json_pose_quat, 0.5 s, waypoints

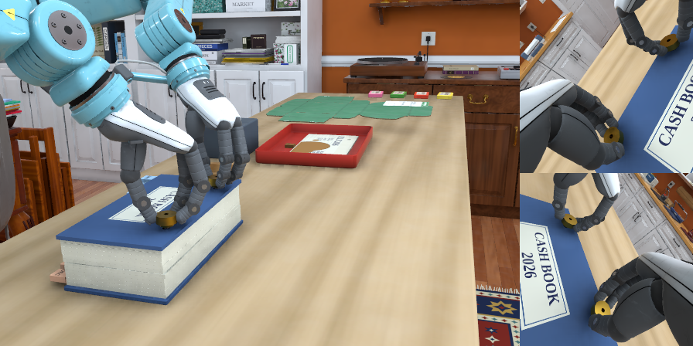R 553 -86 92, 0 0 -100, 80 60 0, 16, tips 15 31 124, 24 61 125, 6 64 125. L 558 73 91, 0 1 -100, -92 40 0, 17, tips 15 -30 124, 23 -63 126, 6 -62 125. Base. Camera 835 -640 309, -27 92 -27, 96 28 -2
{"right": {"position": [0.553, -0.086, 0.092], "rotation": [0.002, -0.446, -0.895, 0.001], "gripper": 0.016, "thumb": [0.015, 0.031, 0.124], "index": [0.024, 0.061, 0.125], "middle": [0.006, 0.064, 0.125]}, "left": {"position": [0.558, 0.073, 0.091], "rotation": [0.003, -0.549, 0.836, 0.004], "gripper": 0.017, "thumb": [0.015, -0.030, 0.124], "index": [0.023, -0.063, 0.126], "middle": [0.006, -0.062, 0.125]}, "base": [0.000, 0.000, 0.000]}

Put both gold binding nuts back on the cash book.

{"right": {"position": [0.554, -0.085, 0.092], "rotation": [0.001, -0.728, -0.685, 0.002], "gripper": 0.002, "thumb": [0.017, 0.045, 0.120], "index": [0.023, 0.055, 0.123], "middle": [0.006, 0.056, 0.123]}, "left": {"position": [0.559, 0.071, 0.092], "rotation": [0.000, -0.231, 0.973, 0.002], "gripper": 0.003, "thumb": [0.016, -0.045, 0.120], "index": [0.022, -0.055, 0.123], "middle": [0.006, -0.056, 0.122]}}
